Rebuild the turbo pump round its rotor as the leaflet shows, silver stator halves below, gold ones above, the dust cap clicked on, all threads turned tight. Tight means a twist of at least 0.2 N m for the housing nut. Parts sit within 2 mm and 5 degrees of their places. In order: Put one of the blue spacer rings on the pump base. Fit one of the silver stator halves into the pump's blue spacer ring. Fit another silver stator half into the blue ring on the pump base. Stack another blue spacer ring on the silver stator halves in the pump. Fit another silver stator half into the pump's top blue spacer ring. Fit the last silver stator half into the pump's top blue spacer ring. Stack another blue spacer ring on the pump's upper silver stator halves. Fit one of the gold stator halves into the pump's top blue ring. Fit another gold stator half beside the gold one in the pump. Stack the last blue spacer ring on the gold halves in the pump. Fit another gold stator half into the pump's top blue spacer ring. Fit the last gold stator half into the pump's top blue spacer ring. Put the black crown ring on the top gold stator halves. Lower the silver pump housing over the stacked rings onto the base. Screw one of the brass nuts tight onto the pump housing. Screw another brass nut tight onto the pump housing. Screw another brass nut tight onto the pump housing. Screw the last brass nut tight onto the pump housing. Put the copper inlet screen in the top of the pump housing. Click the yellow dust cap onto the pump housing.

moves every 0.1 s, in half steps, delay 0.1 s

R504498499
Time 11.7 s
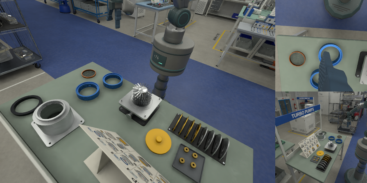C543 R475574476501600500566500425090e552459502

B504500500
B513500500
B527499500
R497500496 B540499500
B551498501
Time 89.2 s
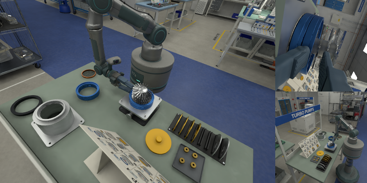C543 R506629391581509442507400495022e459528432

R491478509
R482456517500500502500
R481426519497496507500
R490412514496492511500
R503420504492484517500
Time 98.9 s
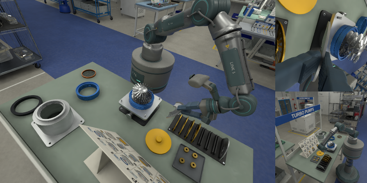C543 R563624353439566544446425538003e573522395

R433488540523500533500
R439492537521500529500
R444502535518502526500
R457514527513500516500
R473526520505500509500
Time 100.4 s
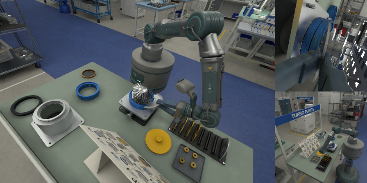C543 R539630367423529557476404516003e570536387

R484502513508500511500
R484502515508500511500
R486502514505500509500
R488502512505498507500
R491500509
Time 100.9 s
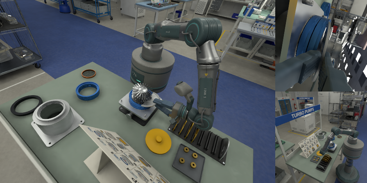C543 R536631370421520558483402511003e570540385

hold
hold
R499496504500502500515
hold
hold
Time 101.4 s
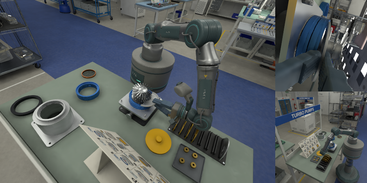C543 R535631370420518558485402510003e570541385

hold
hold
hold
R502498502
R515496492495500495500
R530494481492500489500
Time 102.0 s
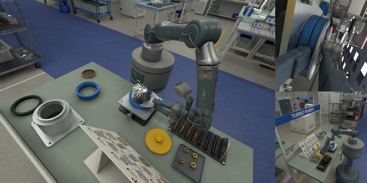C543 R535631370421518558484402510021e570541384

R537498476490500487500
R531508479490500489500
R519514489493500491500
R504514499495500493500
R491506509497500494500
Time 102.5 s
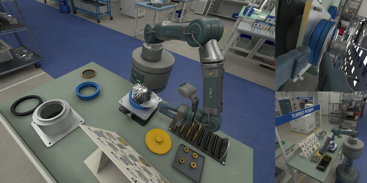C543 R542633365423530556475405517021e572540386

R484500515
R480498517
R479498519
R477496520
R478496517
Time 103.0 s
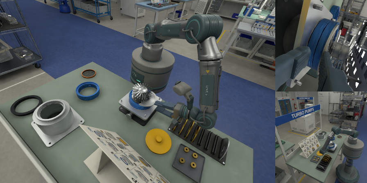C543 R537633369424532556474405517021e569536386

R482496515
R488498512
R493498509
R495498507
R495498507
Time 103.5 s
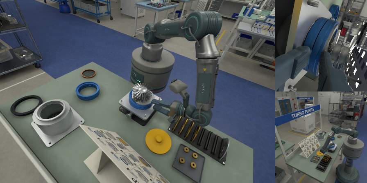C543 R534633371424532556474405517021e568534386

hold
R499498504
R499496504498500500500
R496496503496502499500
R496496499491502497500
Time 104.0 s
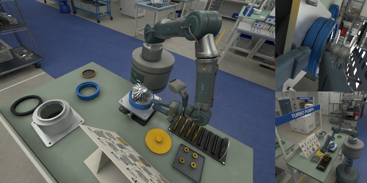C543 R533633371424532556474405518021e567534386

R495496497490502498500
R495496497490502498500
R493496497490504498500
R493496495490504498500
R493496495490504498500
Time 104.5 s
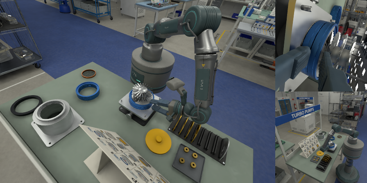C543 R532633370426539555472408528021e565530388

R495496497490502498500
R495494497490502498500
R495494497490502498500
R492500501491502497500
R489504506
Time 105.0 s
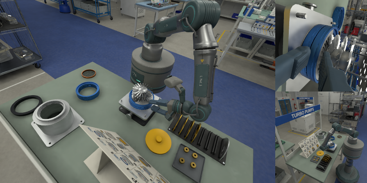C543 R531633368428545553471411536021e563527389

R489506508498500498500
R495508505
hold
R500502502
R502502500
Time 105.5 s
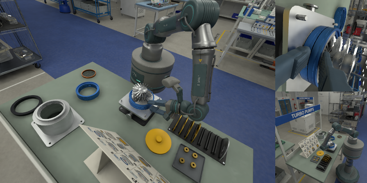C543 R529634369428546553470412537021e562527389

hold
hold
hold
R508490497
R515476492
R532452481
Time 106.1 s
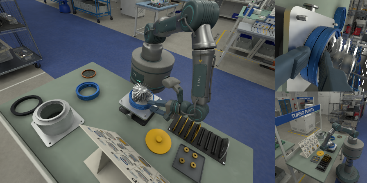C543 R529634368428546553470412537021e562527388

R546436471
R565438462493500493500
R577454458488498486500
R590480454485498478500
R600504451482496472500
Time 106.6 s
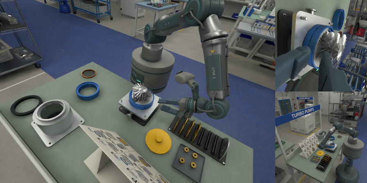C543 R543622360431552550466415541021e566522393

R605518448481496470500
R605518448481496470497
R605518448482496472500
R605516448482496472500
R605516448482494472500
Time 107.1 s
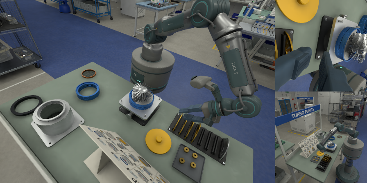C543 R569625346444573538446433551018e574524394

R605516448482494472500
R605518448481494470500
R605516448481496470497
R607516448483496470500
R607516448483496470500
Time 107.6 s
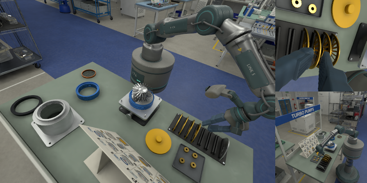C543 R598629330464591522429458557015e582533393

R607516448481496470500
R607514448481496470500
R607514448481496468500
R602514450483498468500
R583512459486498472500
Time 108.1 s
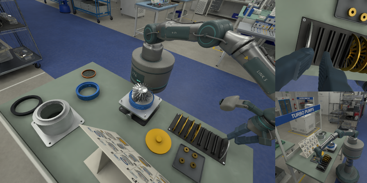C543 R623633317485598509421482558015e587543392

R562508470489498479500
R532504485
R512502498497500494500
hold
hold
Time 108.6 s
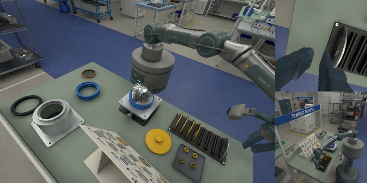C543 R637635310499600502419499558015e589550390

R498496502
hold
R489502510
R473512522
R454522533
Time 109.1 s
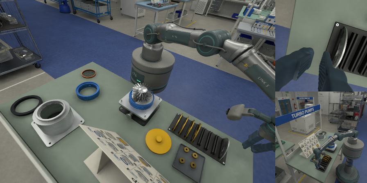C543 R636636311500600502419499558015e589549390

R443532541
R451540536
R471544521
R491544507
R500538502
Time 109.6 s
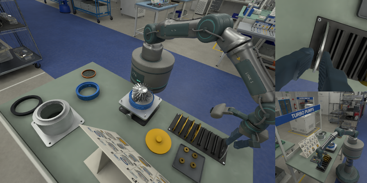C543 R625645318500600501419500558015e584537392

R502522502
R502506502
R502498502498500500500
hold
hold
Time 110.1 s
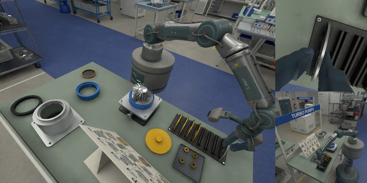C543 R625651318500600501419499558015e585541391

hold
R501496504500500500485
hold
hold
hold
hold
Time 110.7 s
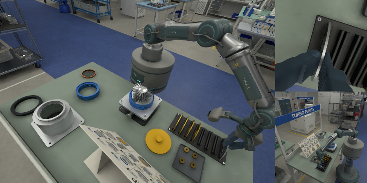C543 R626651318500600501419499558003e585541391

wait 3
R498474502
R498450502
R497418505
R493404509502502500500
R471400523508512499500
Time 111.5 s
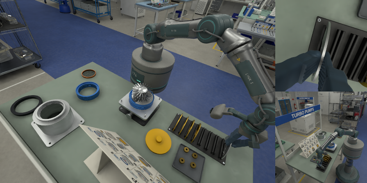C543 R625642318500600501419499558003e584536393

R447412538514522496500
R429426551517528493500
R420436558521532493500
R420442558521534493500
R421444556521534493500
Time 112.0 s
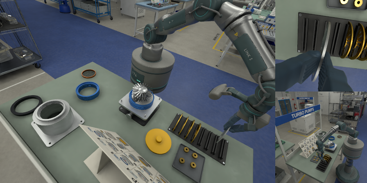C543 R612621327505599511431496572003e573517399

R421446556519534493500
R423448556519536491500
R423452556517536491500
R423458554519536491500
R423466554519536493500
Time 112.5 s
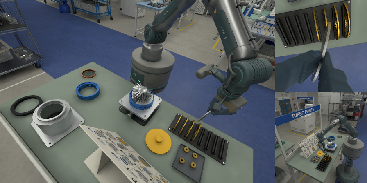C543 R591607341520595523458487590003e555499409

R423472554519534493500
R423480554519534493500
R423486554519534493500
R425492552521534495500
R427494551519534495500
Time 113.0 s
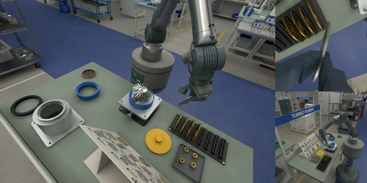C543 R571602354534589529486474595003e542492416

R430496549519534493500
R432496549517534491500
R434496546517534491500
R434494544515534494500
R435494542515534494500
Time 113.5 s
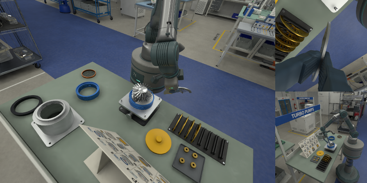C543 R554601366550581530513459590003e531489422

R439494541515536492500
R439496541515536490500
R441496539513536490500
R441496539513536492500
R443494539513534492500
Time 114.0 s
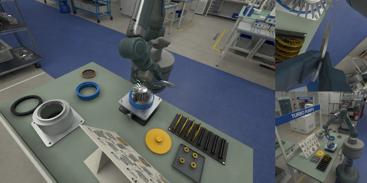C543 R538601376565573521536446576003e520487428

R443494537511534490500
R444496535510536488500
R445496537510536488500
R444496535511536490500
R444496535509536491500
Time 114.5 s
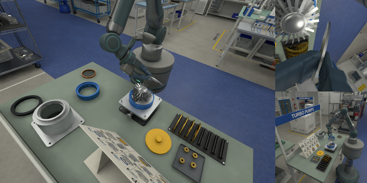C543 R525600384575566507551436558003e511487433

R446496534508536489500
R446496534506536489500
R444496533506536489500
R446498530506536487500
R448502530508536485500
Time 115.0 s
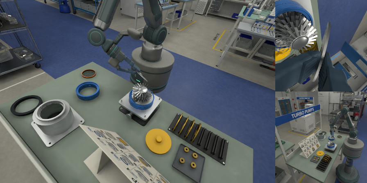C543 R509599393580557483559427533003e500487443

R454510527508534485500
R459516524508534483500
R465524521509532478500
R470532519511530476500
R478540513512526474500
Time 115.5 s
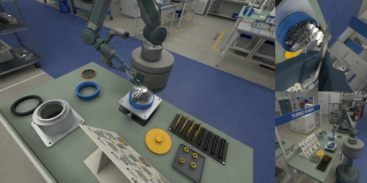C543 R498603399581545462552415510003e486493447

R483546511512524474500
R487552508512524472500
R489556508510524472500
R493558505510522472500
R494556503509520476500
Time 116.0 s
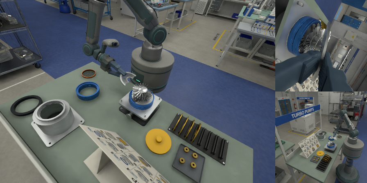C543 R493615401581531450532405493003e471506446

R506552497506514485500
R515544492
R515526492
hold
hold
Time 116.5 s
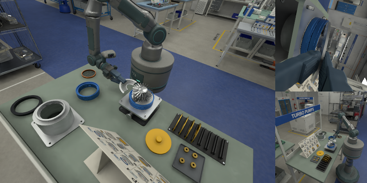C543 R494627400579523443519403487003e460519444

R502498502
hold
hold
R504498497
R506498497
hold
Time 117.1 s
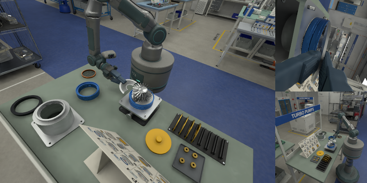C543 R494627400579523443519403487003e460519443

hold
R502498500
hold
R508504497500500498500
R519512489497500494500
R530516481495500493500
R535514477492500489500
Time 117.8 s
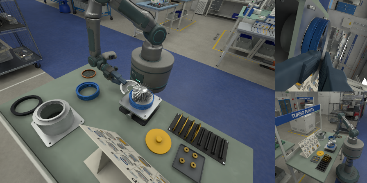C543 R496629398579521443517402488003e459523440

R535510479492500489500
R530506481492500489500
R526504484492500489500
R524504486493500491500
R519502489495502493500
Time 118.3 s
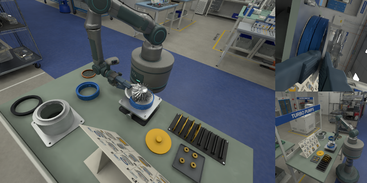C543 R503632393581510442508400494003e457530434

R511500494
hold
hold
hold
R502498500500498500510
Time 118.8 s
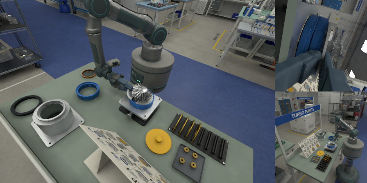C543 R506632392581506441505400497003e457533432

R502498500500498500507
hold
hold
R495496507503500504500
R480494517505500505500
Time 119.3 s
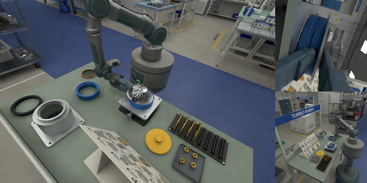C543 R505632392581507442505400496013e457533432

R469494525505500509500
R467498525505500509500
R477504520505500509500
R489508510505500507500
R504510499505500505500
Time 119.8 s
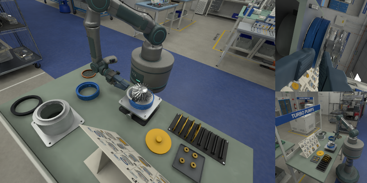C543 R499632397580514442512401492013e456529438

R517506489
R526500484
R528498482
R526498484
R521498489
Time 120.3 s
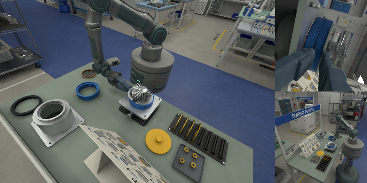C543 R503633393580517443513401490013e458528434

R513498492
R507498495
R508498497
hold
R506498499
